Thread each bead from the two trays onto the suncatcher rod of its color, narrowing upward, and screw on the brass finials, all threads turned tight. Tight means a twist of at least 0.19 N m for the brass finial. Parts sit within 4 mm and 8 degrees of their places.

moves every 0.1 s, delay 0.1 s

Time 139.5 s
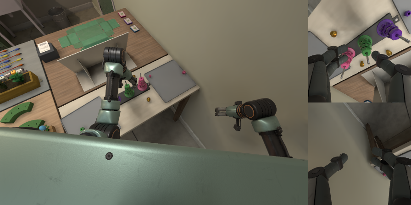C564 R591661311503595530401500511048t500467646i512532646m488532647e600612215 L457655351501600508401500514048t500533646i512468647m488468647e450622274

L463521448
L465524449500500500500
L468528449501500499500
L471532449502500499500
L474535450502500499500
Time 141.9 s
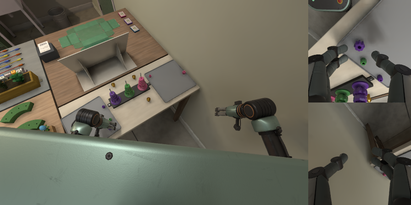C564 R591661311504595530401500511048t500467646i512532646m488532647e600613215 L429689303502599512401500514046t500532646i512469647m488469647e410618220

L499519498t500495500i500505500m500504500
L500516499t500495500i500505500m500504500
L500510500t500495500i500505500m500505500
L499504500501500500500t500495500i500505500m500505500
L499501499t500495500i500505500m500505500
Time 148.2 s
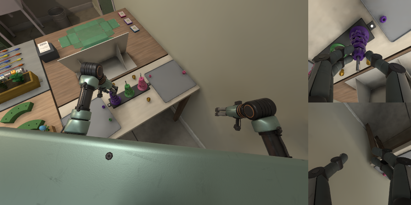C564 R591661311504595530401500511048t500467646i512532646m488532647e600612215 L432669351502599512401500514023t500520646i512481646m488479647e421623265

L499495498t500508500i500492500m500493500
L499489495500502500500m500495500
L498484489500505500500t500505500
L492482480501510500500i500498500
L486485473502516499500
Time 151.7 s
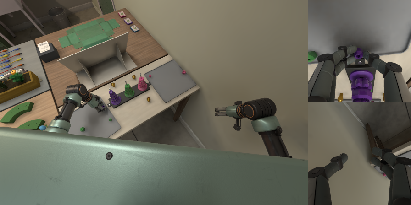C564 R591661311504595530401500511048t500467646i512532646m488532647e600612215 L412697340519598508459500591011t500514646i512487647m488485647e403619258

L500493499i500508497m500509497
L500487499t500490496
L502477500500499500500
L504467502500498500500
L507457504500495500500
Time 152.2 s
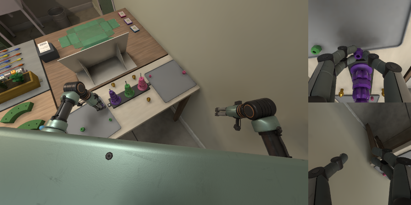C564 R591661311504595530401500511048t500467646i512532646m488532647e600612215 L413690340519598509458500591010t500513645i512487646m488486647e401618257

L510449505500493500500
L513447507500491500500
L516446509500489499500
L521452511500487499500
L524459513500485500500
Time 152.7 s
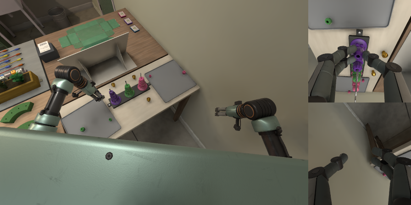C564 R591661311504595530401500511048t500467646i512532646m488532647e600612215 L420663344517598512444500583010t500513645i512487646m488486647e395614258

L526473514500486500500
L524486514500488500500
L519495511500491500500
L512500506500495500500
hold
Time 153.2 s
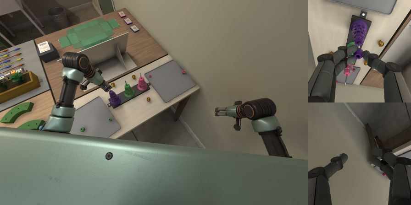C564 R591661311503595530401500511048t500467646i512532646m488532647e600612215 L431653351514598515427500569010t500513645i512487646m488486647e408619267

hold
L499499499
hold
hold
L500501500
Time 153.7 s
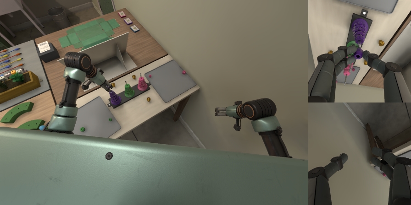C564 R591661311504595530401500511048t500467646i512532646m488532647e600612215 L432654351514598515427500568010t500513645i512487646m488486647e410619267

L499503501500499500500
L499505501
L499506500
L500507499
L500506498
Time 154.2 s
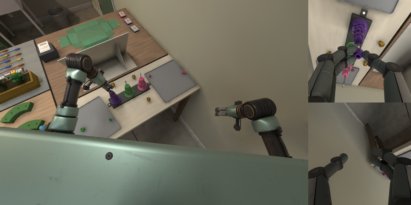C564 R591661311504595530401500511048t500467646i512532646m488532647e600612215 L432656352514598515426500567010t500513645i512487646m488486647e411620267

L500504499
L500501499
hold
hold
L499505499
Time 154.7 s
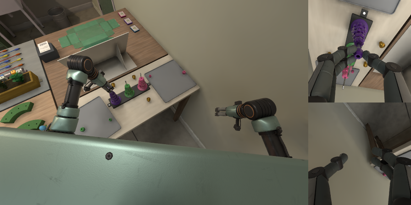C564 R591661311504595530401500511048t500467646i512532646m488532647e600612215 L432658352514598515426500567010t500513645i512487646m488486647e411620267

L499512499
L500514499
L500511499
L500506499
hold
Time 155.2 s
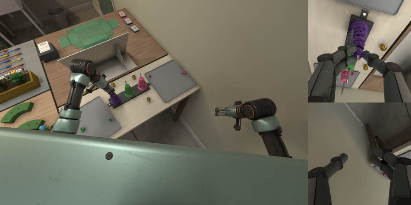C564 R591661311504595530401500511048t500467646i512532646m488532647e600612215 L432664352514598515426500567010t500513645i512487646m488486647e412621265

L500499499
hold
Lt500492497i500506498m500507498
Lt500497499i500502499m500502499
L500500499t500501500i500499500m500499500
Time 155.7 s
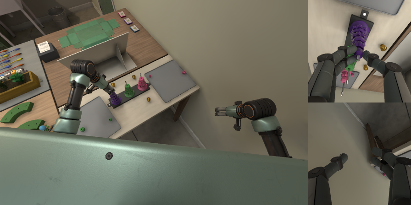C564 R591661311504595530401500511048t500467646i512532646m488532647e600612215 L432664352514598515426500567010t500513645i512487646m488486647e413621265

Lt500502500i500498500m500498500
Lt500503500i500497500m500497500
L500498499t500504500i500496500m500496500
L499497498t500512500i500487500m500488500
L495498493t500516500i500485500m500486500
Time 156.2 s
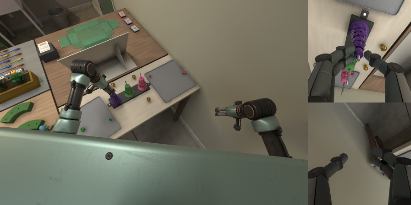C564 R591661311504595530401500511048t500467646i512532646m488532647e600612215 L432664352514598515426500567019t500518646i512482647m488481647e413621265

L490502485
L483505474
L476508465
L470511458500499500500
L466512455499498500500
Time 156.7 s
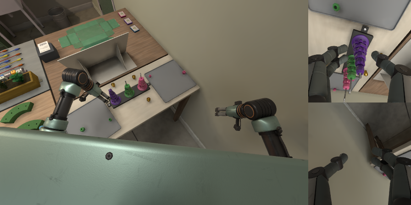C564 R591661311503595530401500511048t500467646i512532646m488532647e600612215 L423666340514598515426500567047t500533646i512469647m488469647e401618255

L463514454499498501500
L463515456499497501500
L462517458498496501500
L462518461497495501500
L462520464497494502500
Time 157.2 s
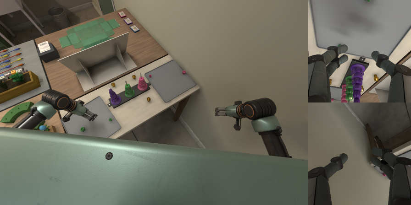C564 R591660311504595530401500511048t500467646i512532646m488532647e601613216 L403675317511598514422500563047t500533646i512469647m488468647e374594239

L464522468497494502500
L471521474498495502500
L479519480499496501500
L487515486
L493510491
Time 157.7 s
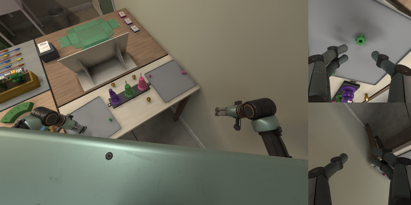C564 R591660311504595530401500511048t500467646i512532646m488532647e601613215 L387686303507599511417500555047t500533646i512469647m488468647e366581235

L497505495499500501500
hold
hold
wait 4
L501499500
hold
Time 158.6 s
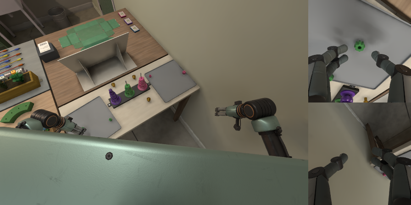C564 R591661311504595530401500511048t500467646i512532646m488532647e601613215 L386688301507599510417500555047t500533646i512469647m488468647e367583234

hold
hold
L500508499501499500500t500495500i500505500m500506500
L499517499
L500519499t500495500i500505500m500506500
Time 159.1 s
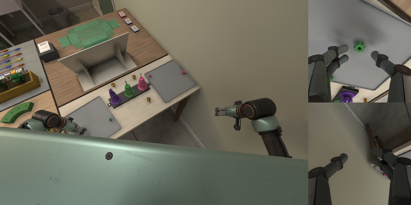C564 R591661311504595530401500511048t500467646i512532646m488532647e601613215 L386691301507599510416500554043t500531646i512471647m488471647e368585233

L501515499t500495500i500505500m500506500
L501510499t500495500i500505500m500506500
L500504499t500495500i500505500m500506500
L500501500t500495500i500505500m500506500
Lt500495500i500505500m500506500
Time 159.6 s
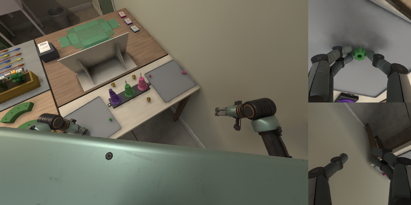C564 R591661311504595530401500511048t500467646i512532646m488532647e600613215 L386697301506599511416500554027t500523646i512478647m488480647e375594230

Lt500495500i500505500m500506500
Lt500499500i500505500m500501500
L500498499i500505500m500501499
L500497499t500495498i500502499m500505498
L500493499t500490496i500503498m500508497
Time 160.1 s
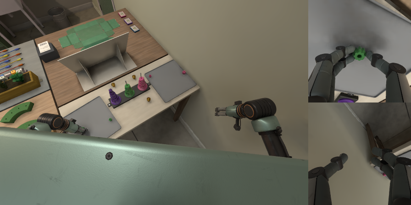C564 R591661311504595530401500511048t500467646i512532646m488532647e600613215 L386697302506599511416500554022t500522646i512483647m488482647e375594230

L502487501t500489497i500504498m500508498
L508479506t500491497i500505498
L515472513500499499500
L523465522i500506498m500509497
L530462528t500491497
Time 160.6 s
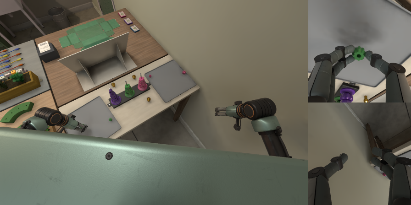C564 R591660311504595530401500511048t500467646i512532646m488532647e601613216 L390687306507599511416500554020t500519645i512482646m488483647e370588233

L534462531
L536464533
L537466534500499500500i500507498
L538468535t500490497m500509497
L539471536
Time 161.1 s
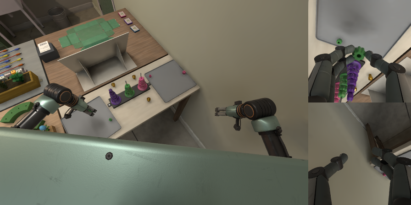C564 R591660311504595530401500511048t500467646i512532646m488532647e600613215 L409668323507599511415500553020t500519645i512483646m488483647e376598241

L540472536
L541473537m500510497
L541476538500499501500
L542479539t500489496
L541483537500499500500i500508498
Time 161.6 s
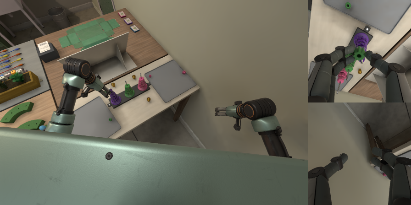C564 R591661311504595530401500511048t500467646i512532646m488532647e600613215 L431654343507599511415500552019t500519646i512483646m488483647e408620261

L541488537i500508497
L539493536m500510496
L532501529
L525507523
L516509515
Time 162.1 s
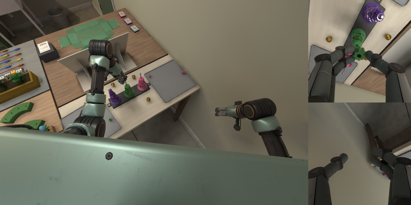C564 R591661311503595530401500511048t500467646i512532646m488532647e600612215 L451651361507599510414500552019t500519646i512483646m488484647e436620280

L509507508501499500500
L503504503
hold
hold
hold
hold
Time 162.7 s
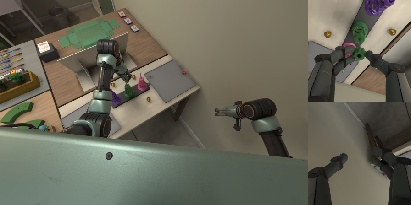C564 R591661311503595530401500511048t500467646i512532646m488532647e600612215 L455654365506599511414500551019t500519646i512483646m488484647e442618283

hold
L498499498
hold
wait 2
L499501500
L499503500
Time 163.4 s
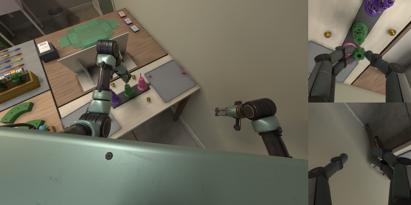C564 R591661311503595530401500511048t500467646i512532646m488532647e600612215 L454654365506599511414500551019t500519646i512483646m488484647e442618283

L499504500
L499505499
L499507499
L499507499
hold
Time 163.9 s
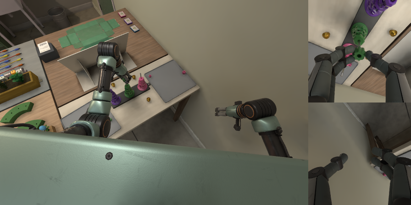C564 R591661311503595530401500511048t500467646i512532646m488532647e600612215 L454657365506599511414500551019t500519646i512483646m488484647e441619282

hold
hold
L499507499
L499514499
L499519499
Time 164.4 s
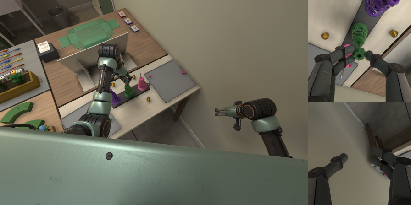C564 R591661311503595530401500511048t500467646i512532646m488532647e600612215 L454660365506599511414500551019t500519646i512483646m488484647e441619282

L500520499
L500517499
L499512499
L499506499
hold
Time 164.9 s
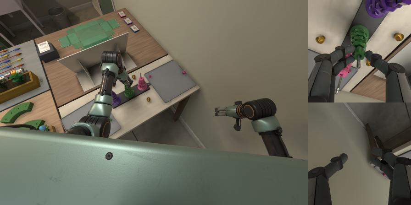C564 R591661311503595530401500511048t500467646i512532646m488532647e600612215 L454669365506599511414500551019t500519646i512483646m488484647e441620280

hold
L500500499t500491497i500506498m500507498
Lt500497499i500502499m500502499
L499500499t500501500i500499500m500499500
Lt500502500i500498500m500498500
L499498499t500503500i500497500m500497500
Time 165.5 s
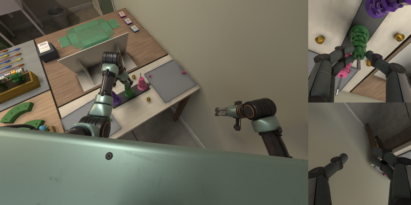C564 R591661311503595530401500511048t500467646i512532646m488532647e600612215 L454669365506599511414500551022t500521646i512482646m488482647e441620280

L499495499t500504500i500496500m500496500
L498490496t500508499i500492500m500490499
L496484491500501500500m500492499
L492476481500503500500t500504500i500495500
L487471471500505500500m500498500
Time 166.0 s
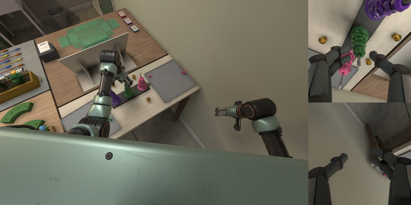C564 R591661311503595530401500511048t500467646i512532646m488532647e600612215 L453664363506599511415500552038t500529645i512474646m488473646e441620279

L481479459500508500500
L477491450499510500500
L474505446499511500500
L474517448499512500500
L475529454499513500500
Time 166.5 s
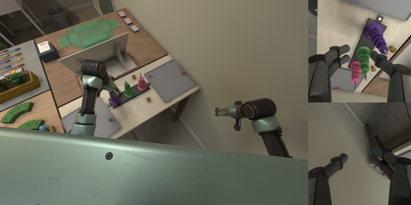C564 R591661311503595530401500511048t500467646i512532646m488532647e600612215 L442659339508599510424499565040t500530646i512472646m488472646e427625262

L476536459499512499500
L478541465500511499500
L480542471500510500500
L483537478500508500500
L487530485500506500500
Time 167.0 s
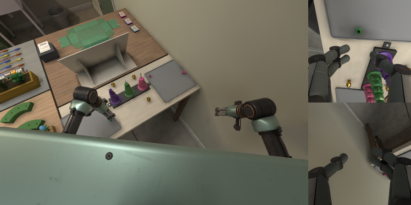C564 R591661311504595530401500511048t500467646i512532646m488532647e600613215 L430680321510599507440500580040t500530646i512472646m488472646e409622240

L492522490500504500500
L495514494
L497506497
L499501498
hold
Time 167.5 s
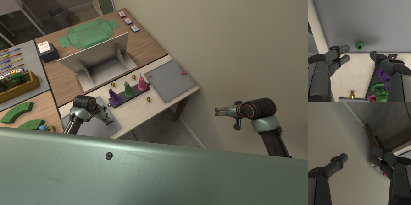C564 R591661311504595530401500511048t500467646i512532646m488532647e600613215 L427688317510599506444501583040t500530646i512472646m488472646e406621236

hold
L500499500
hold
L500504500t500495500i500504500m500505500
L500513499
L500518499500500501500t500495500i500504500
L500518499t500495500i500504500m500505500
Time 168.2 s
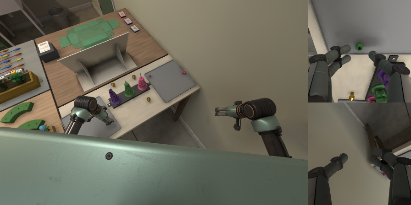C564 R591661311504595530401500511048t500467646i512532646m488532647e600613215 L427691317510599507443500582034t500526646i512475646m488475646e408621236

L500512500t500495500i500504500m500505500
L500507499t500495500i500504500
Lt500495500i500504500m500505500
L499500499t500495500i500504500m500505500
Lt500495500i500504500
